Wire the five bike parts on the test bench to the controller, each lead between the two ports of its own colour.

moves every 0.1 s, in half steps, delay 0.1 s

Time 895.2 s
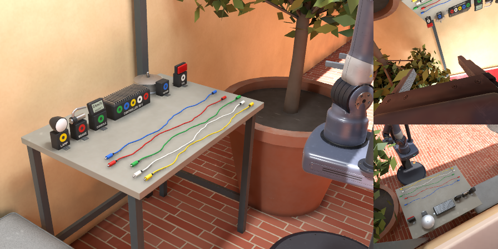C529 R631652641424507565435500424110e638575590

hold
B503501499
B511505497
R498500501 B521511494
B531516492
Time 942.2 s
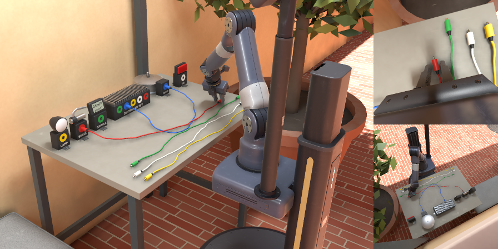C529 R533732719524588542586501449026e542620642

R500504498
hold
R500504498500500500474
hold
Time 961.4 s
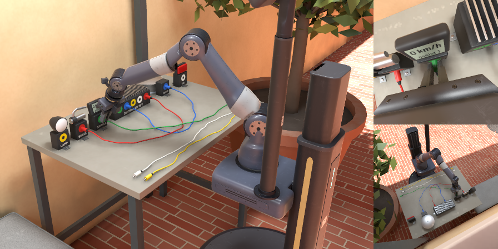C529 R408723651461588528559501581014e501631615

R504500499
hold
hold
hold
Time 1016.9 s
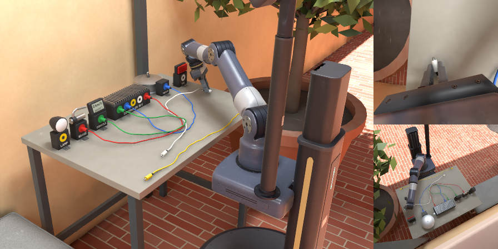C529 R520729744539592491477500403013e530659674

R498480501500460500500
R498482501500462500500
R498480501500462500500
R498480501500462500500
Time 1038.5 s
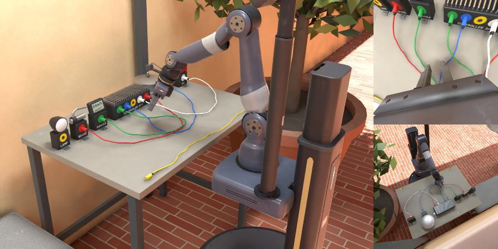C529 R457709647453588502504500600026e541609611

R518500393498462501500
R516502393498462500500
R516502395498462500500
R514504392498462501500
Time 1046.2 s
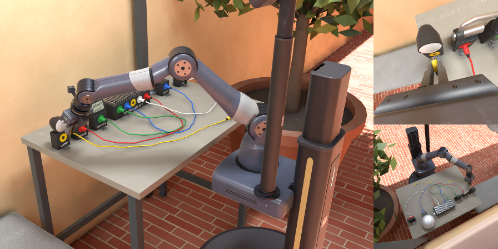C529 R384713607456584531559501581013e490641594

R495536505497500497500
R495526505
R492516506
R492506508
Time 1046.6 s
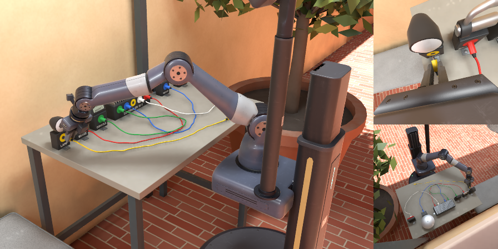C529 R382721608458586530559501581013e486645595

R492502508
R489496510500500500500
R489496512
R484496513
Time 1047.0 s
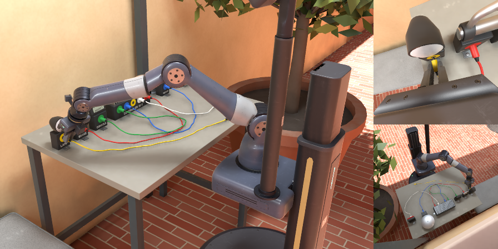C529 R380722610459586530559501581013e484648596

R482496514
R483496512
R484496513
hold
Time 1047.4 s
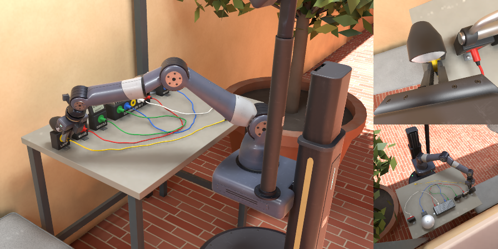C529 R378722611460587529559500581013e483651596

hold
R492496506
R498496501
R502496499
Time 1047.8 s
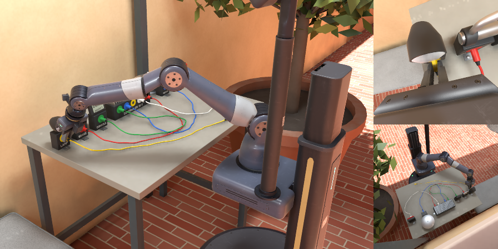C529 R378722611460587529559500581013e483651596

R504496499
R504496499
hold
hold
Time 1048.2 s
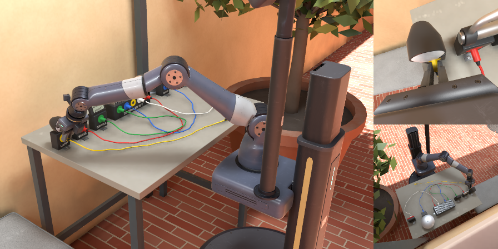C529 R378722611459586529559501581013e484649596

R504496499500500500513
hold
hold
hold
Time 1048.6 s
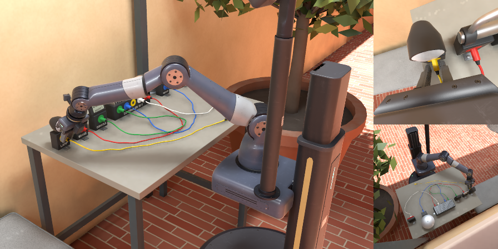C529 R379722610459586529559501581026e484649596

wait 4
R502496499
hold
hold
R504498501
hold
R504494501
R515482498
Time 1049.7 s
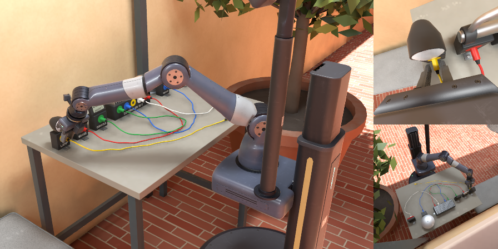C529 R379722610459586529559501581026e484649596

R532470498
R555460501500506500500
R574460510500512500500
R593462517500520500500
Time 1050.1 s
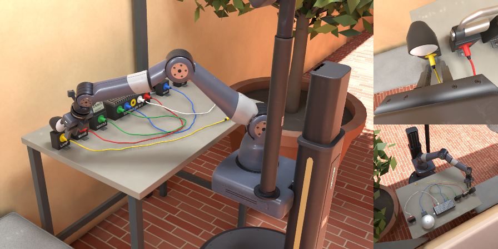C529 R385717610459586530560501580026e489642596

R603468524498528500500
R607474527498532500500
R604480530498534500500
R607484533498534500500
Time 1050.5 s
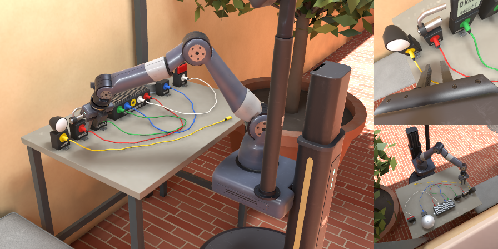C529 R406710614465586536574502568026e503627596

R607486533499534498500
R607488533499532498500
R607490535499532498500
R608492537500534500500
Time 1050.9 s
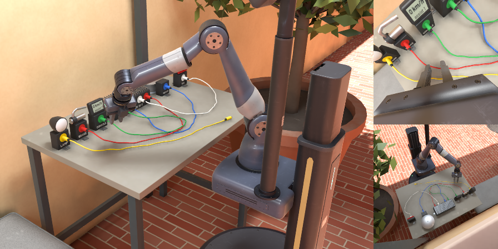C529 R429708621475587542588502548026e517617597

R604494536500534500500
R606496537499534498500
R606496539499532498500
R608498539498534500500
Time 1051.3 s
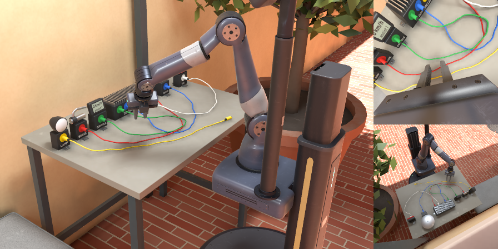C529 R452707628486587547597502524026e531611599

R606498539498534500500
R605500541499534498500
R603502540499532498500
R605504541498532500500
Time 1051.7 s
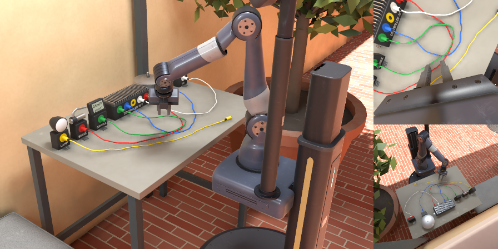C529 R475707636498588547600502500026e544608600

R603504540500532500500
R603506540500532500500
R601508542499532498500
R599510543499532498500
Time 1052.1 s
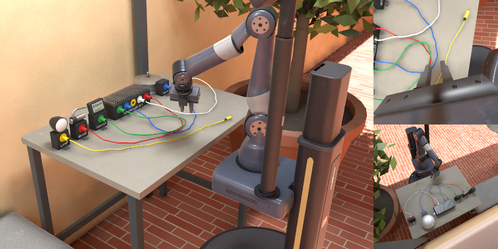C529 R498709644509589546597502476026e556606600

R600514544498532500500
R600516546498532500500
R596518546499532498500
R582522543500524498500
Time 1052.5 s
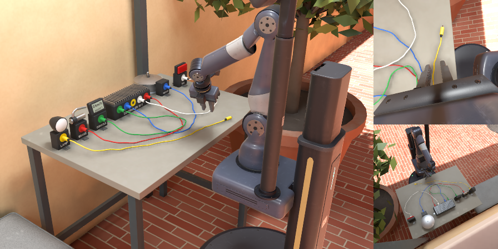C529 R520712653520589540588501453026e563606597

R566524539500516500500
R544522530500508500500
R527518523
R514510512
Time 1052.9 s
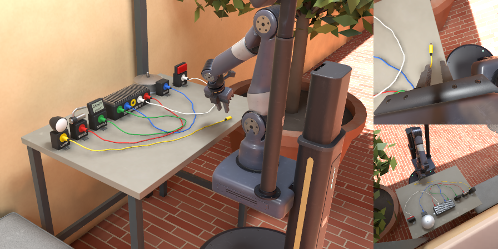C529 R534717661525590537581501441026e562606598

hold
R500500502
hold
R501500502500502500500
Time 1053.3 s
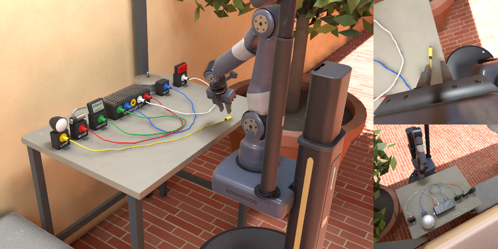C529 R536718662526589537581501442026e561606599

R505506514500508500500
R508516527500514500500
R512528536500522500500
R513536540500526500500
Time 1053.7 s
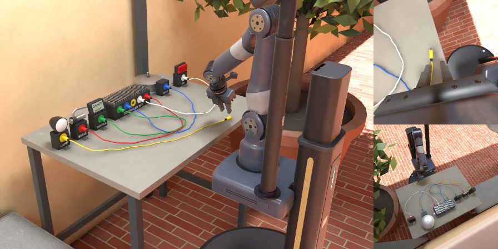C529 R537720665528589535578501437026e558606602

R510536533500524500500
R508534525500518500500
R505532514500510500500
R502534507
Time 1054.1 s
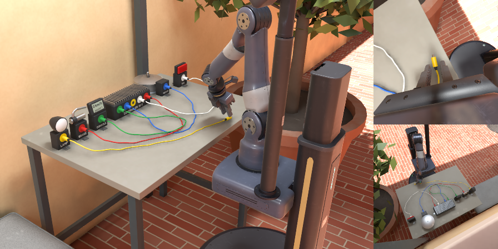C529 R539727672533589530566500425026e549608614

R501528502
R502520500
R500508500
hold
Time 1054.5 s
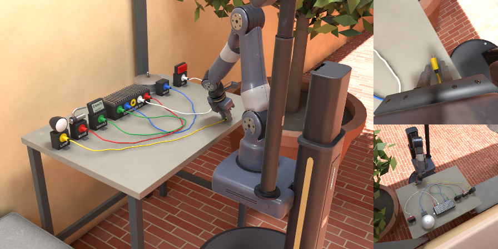C529 R539733673534589529565500424025e545610620

hold
R500504500500500500475
hold
hold
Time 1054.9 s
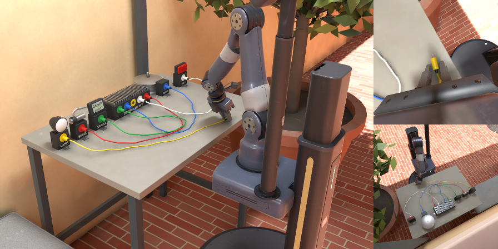C529 R539733673534589530565501424018e545610620

R502504500
hold
hold
R491488504500498500500
R477472509500494500500
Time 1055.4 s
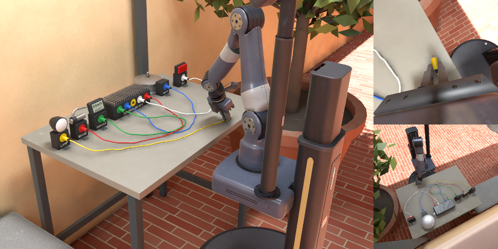C529 R539733673534589530565501424013e545610620

R466460512502484500500
R460456511502472500500
R453454513502464500500
R447456514504462499500
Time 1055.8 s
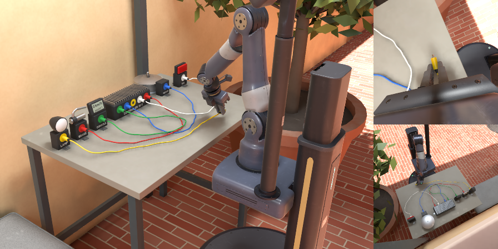C529 R531725676529589536576502434013e548609615

R443460513504462499500
R439464512504462501500
R439468512502462500500
R437470511502460500500
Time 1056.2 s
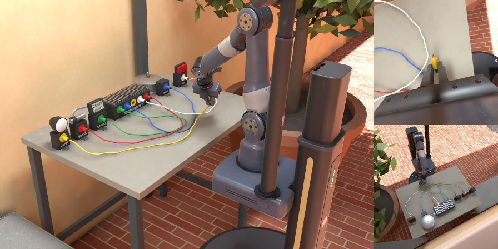C529 R519716679518588545591503459013e550607610

R437474511504462501500
R434474510504462501500
R434478510504462501500
R434480510504462501500
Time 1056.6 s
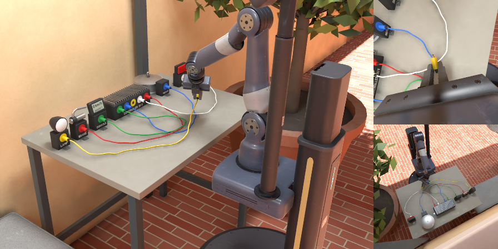C529 R504710681504586550599503487013e550607608

R434484508501462502500
R432486508502460500500
R432488510504460501500
R432490508504462501500
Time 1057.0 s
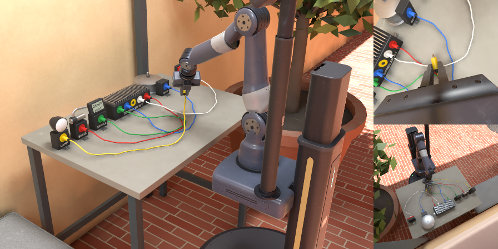C529 R490707683489585551599503516013e548608610

R433492506504462501500
R430494507504462501500
R430496507502462500500
R430498507502462500500
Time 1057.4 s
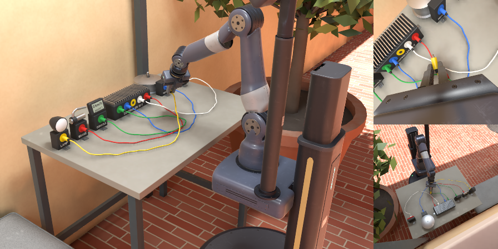C529 R474705685474584548590503544013e543609613

R433500506504462501500
R433504506504460501500
R431510505504460501500
R433514506504462501500
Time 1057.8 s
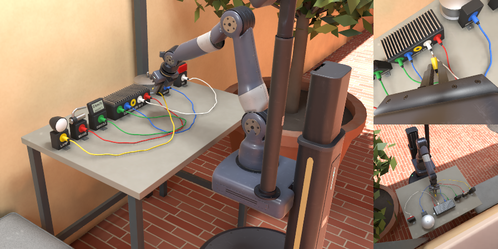C529 R459706687461583541574501568013e537612618

R437518503502470500500
R444520501501478502500
R457522500
R469522499500496500500
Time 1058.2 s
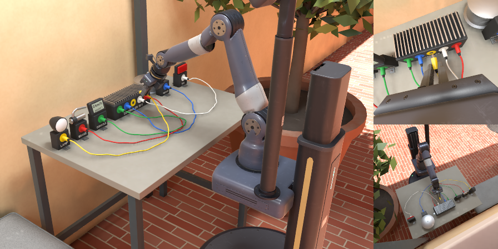C529 R446710688453582534559500581013e529616624

R486512499
hold
hold
hold
R500518500
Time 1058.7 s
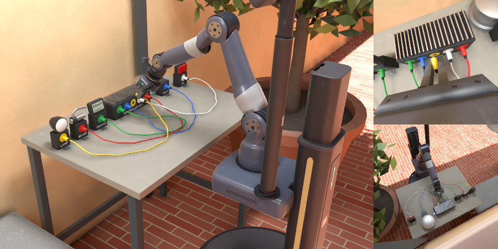C529 R443712688453582533558500581013e525618626

R498536501
R495544503498500500500
R495540505
R497530505500500498500
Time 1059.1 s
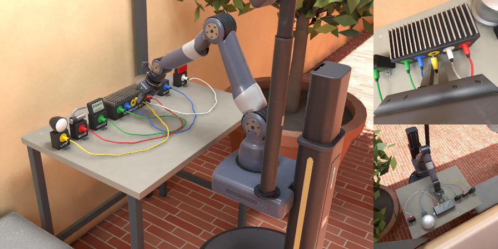C529 R442719688454582533558501581013e522621628

R497518505
R493506504
R493500504
R490498508
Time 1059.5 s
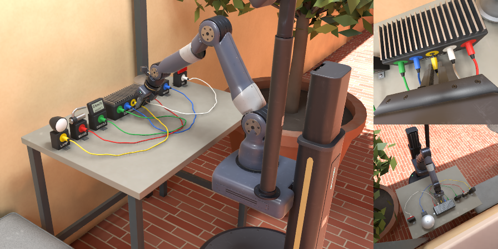C529 R440723689454583533558500581013e519623631

R487498511
R484498513
R482498514
R480498516
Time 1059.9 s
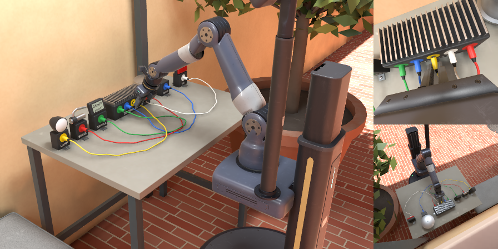C529 R439723690455584532558500581013e518624632

R482498514
hold
hold
R480498516
R477498517
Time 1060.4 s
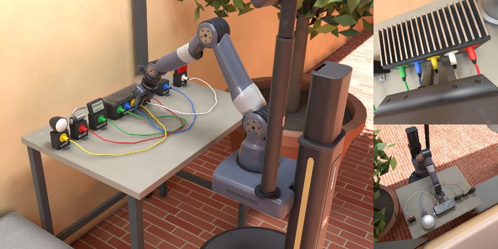C529 R438723691456584531558500581013e517625632

R474498520
R472498522
hold
hold
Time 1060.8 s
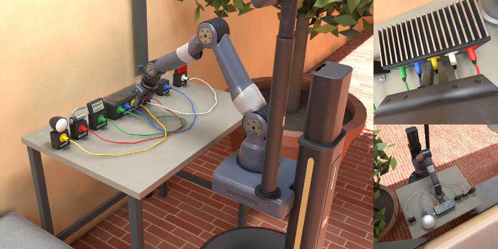C529 R438723691457585531558500581013e517626632

R484498513
R495498505
R500496500504500507500
R502496499
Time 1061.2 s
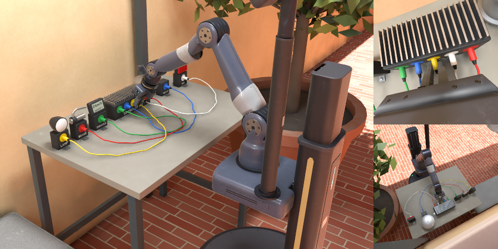C529 R438723691456584532558500581013e517625632

R502494499
hold
R502494499
hold
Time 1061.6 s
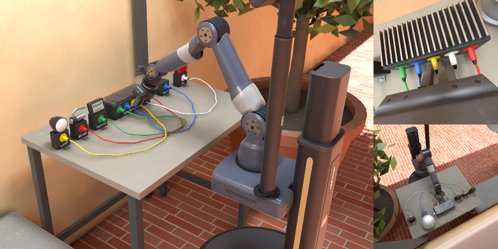C529 R438723691455583532559500581013e518624632

R504494499501500502513
hold
hold
hold
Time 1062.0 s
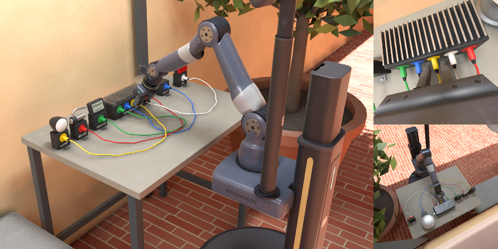C529 R438722691454583533559500581026e518624631

hold
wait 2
R508482494500500500514
R517460488
R528438480
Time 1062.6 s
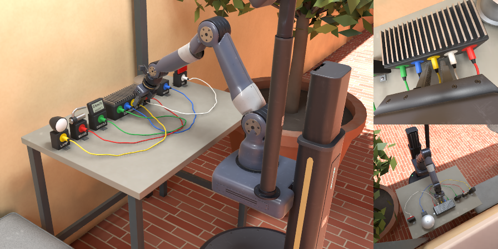C529 R439722690454583533559500581026e519623631

R537428474
R548422466
R555416462
R559420461
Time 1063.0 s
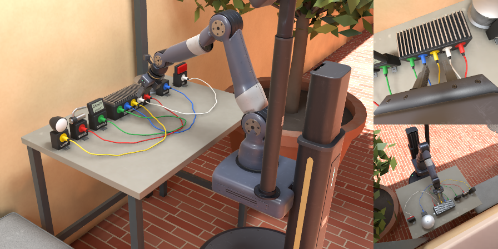C529 R446707685454582533559500581040e530615622

R562424460
R555436460
R548448466
R537462474
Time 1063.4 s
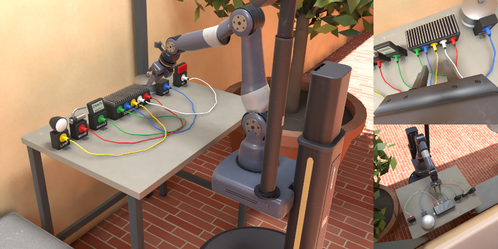C529 R459691676454582533559500581040e546608610

R525476483
R513488491
hold
hold
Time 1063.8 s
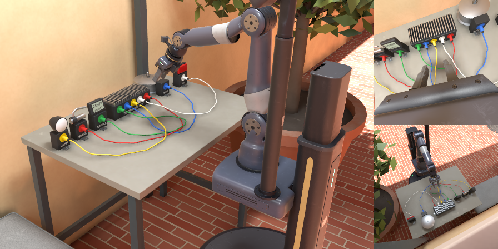C529 R465685671454582533558500581040e553607605

hold
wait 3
R500500502
hold
hold
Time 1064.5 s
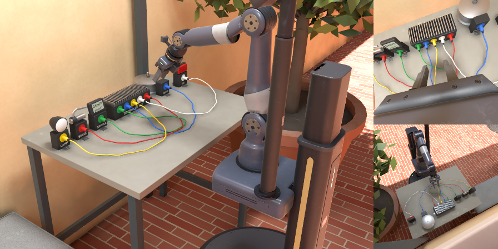C529 R465685671454583533558500581040e553607605

hold
R487508509498500500484
R472520520
R455536532499500498500
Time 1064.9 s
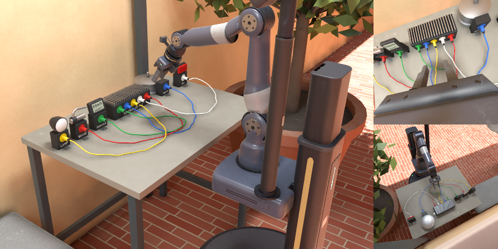C529 R463687673454583532558501581035e551607606

R445546540499500496500
R440556543
R442562543499500498500
R444570542497500497500
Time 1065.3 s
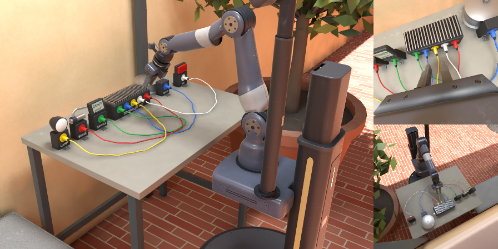C529 R451697681457584531558500581024e538611616

R447578538497500497500
R457572531499500498500
R472562522
R482546514500500500500
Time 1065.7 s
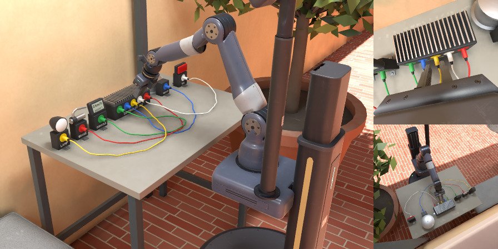C529 R440713689459586529558500581024e523620628

R490536508
R495530503
R500528500
R502516499
